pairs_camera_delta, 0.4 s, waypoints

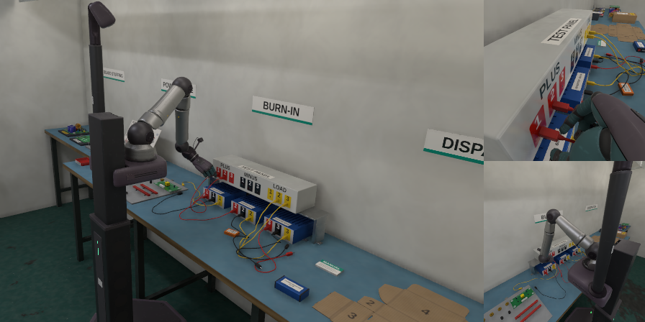R -163 78 2145, 37 69 62, 69 25 -68, 12, tips 15 28 124, 15 66 125, 6 44 72, -10 40 64, -21 39 58. Base. Camera 887, 5 -95 -29

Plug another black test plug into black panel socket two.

position x=-19 y=-13 z=-34 rotation rx=-0.1 ry=+0.9 rz=+0.3 grip=+4 thumb thumb_x=+0 thumb_y=-2 thumb_z=+0 index index_x=+0 index_y=+2 index_z=+0 middle middle_x=+0 middle_y=+0 middle_z=+1 ring ring_x=+0 ring_y=+0 ring_z=+2 little little_x=+0 little_y=+0 little_z=+2 | base forward=+0 left=+0 turn_left=+0.0
